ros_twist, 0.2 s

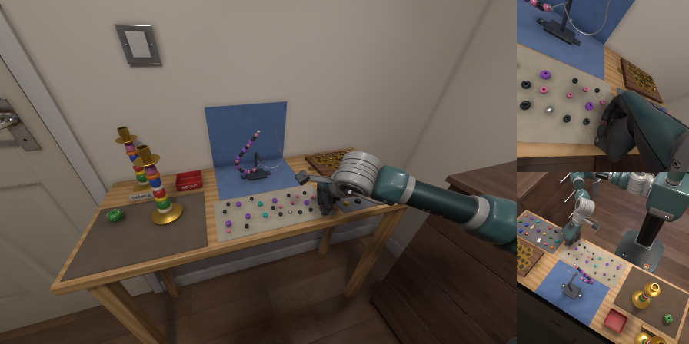R 468 -335 -3, -1 0 -100, 92 -39 -1, 1, tips 17 34 105, 19 57 107, 6 43 72, -10 40 64, -21 39 58. Base. Head -18 33. Camera 136 -31 401, 79 -25 -55, -30 -95 0

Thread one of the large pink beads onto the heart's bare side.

twist: {linear: {x: 0.001, y: 0.004, z: 0.090}, angular: {x: -0.05, y: -0.02, z: 0.08}}
gripper: {position: 0.000}
thumb: {thumb_x: 0.000, thumb_y: 0.000, thumb_z: 0.000}
index: {index_x: 0.000, index_y: 0.001, index_z: 0.006}
middle: {middle_x: 0.000, middle_y: 0.001, middle_z: -0.008}
ring: {ring_x: 0.000, ring_y: 0.000, ring_z: -0.008}
little: {little_x: 0.000, little_y: 0.000, little_z: -0.009}
cmd_vel: {linear: {x: 0.000, y: 0.000}, angular: {z: 0.00}}
head: {pan: 0.00, tilt: 0.00}
